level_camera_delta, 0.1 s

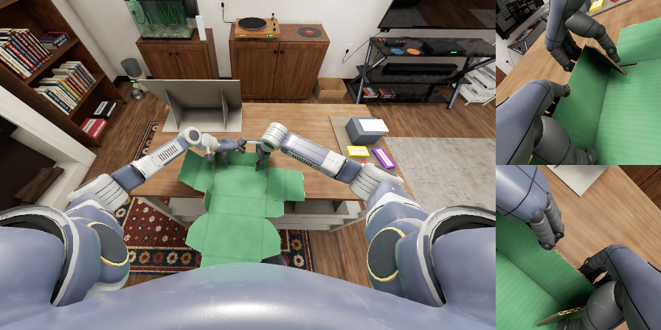R 55 624 408, -2 97 -22, -8 22 97, 43, tips 15 5 124, 21 62 125, 4 64 125, -13 57 122, -27 64 109. L -55 639 415, 24 97 -9, -87 17 -47, 58, tips 14 -12 125, 21 -85 125, 4 -84 125, -12 -85 122, -27 -87 110. Base. Head 0 60. Camera 1483, 0 86 52, 100 0 0

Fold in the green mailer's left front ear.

R501500497497503500496t500501500i500495500m500496500r500495500l500494500 L505518498502501496485t495478497i500501500m500500500r500500500l500501500 B500500500 E501500
